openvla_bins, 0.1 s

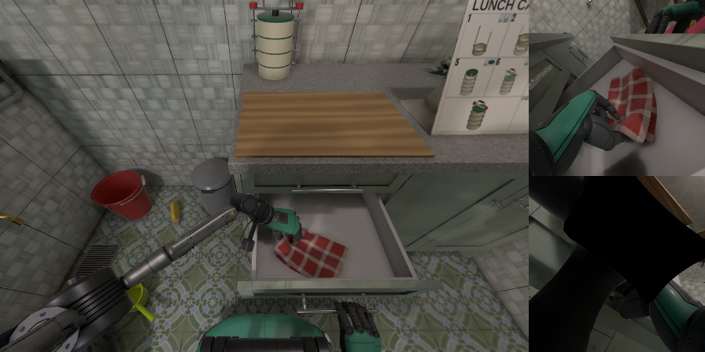R 195 341 500, 0 -31 95, 1 -95 -31, 0, tips 14 47 122, 21 52 125, 4 44 122, -12 50 121, -27 61 109. L 80 202 615, 17 65 74, -98 5 18, 12, tips 15 -28 124, 15 -66 125, 6 -44 74, -10 -40 66, -21 -40 59. Base. Head 0 40. Camera 1245, 0 -64 -77

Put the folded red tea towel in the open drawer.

128 128 128 128 128 128 0 128 128 128 128 128 128 128 128 128 128 128 128 128 128 128 128 127 127 128 128 128 44 128 128 128 128 128 128 128 128 128 128 128 128 128 128 128 128 128 128 128 128
